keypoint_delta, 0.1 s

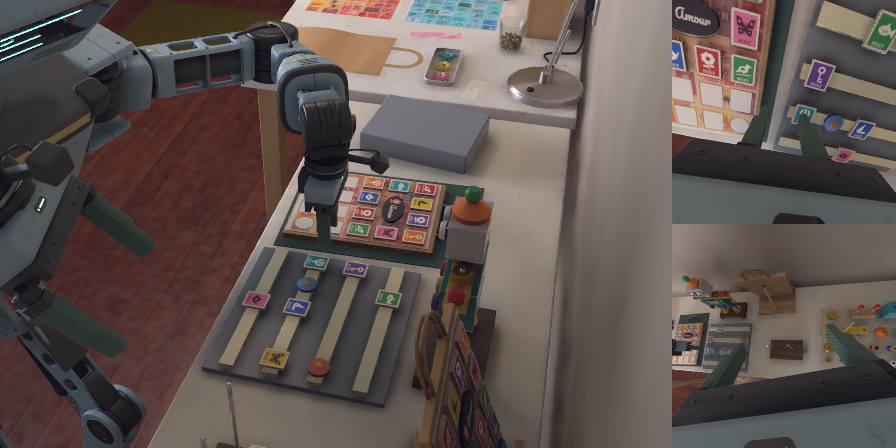R -189 500 541, 65 76 2, -3 5 -100, 110. L -21 882 1103, 0 100 1, -23 1 -97, 40. Base. Camera 951, -1 62 78, 100 1 0

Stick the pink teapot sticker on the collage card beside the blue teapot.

R500500500 L464500461497499499499500499 B500500500
